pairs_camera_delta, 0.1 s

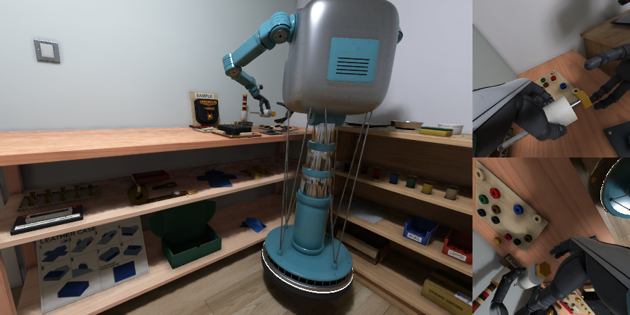R 271 -298 1406, -72 -20 66, -4 97 24, 96, tips 15 -8 124, 24 102 125, 6 105 125. L 200 -308 1474, 16 99 6, -67 15 -72, 44, tips 15 -17 124, 21 -75 125, 4 -76 125. Base. Camera 996, 5 -97 -24

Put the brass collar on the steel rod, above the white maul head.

R: position x=-19 y=+4 z=+18 grip=-25 thumb thumb_x=+0 thumb_y=+13 thumb_z=+0 index index_x=+0 index_y=-13 index_z=+0 middle middle_x=+0 middle_y=-12 middle_z=+0 | L: position x=+0 y=-1 z=+0 grip=-15 thumb thumb_x=+3 thumb_y=-33 thumb_z=-9 index index_x=-1 index_y=+21 index_z=-5 middle middle_x=+0 middle_y=+11 middle_z=-3 | base forward=+0 left=+0 turn_left=+0.0
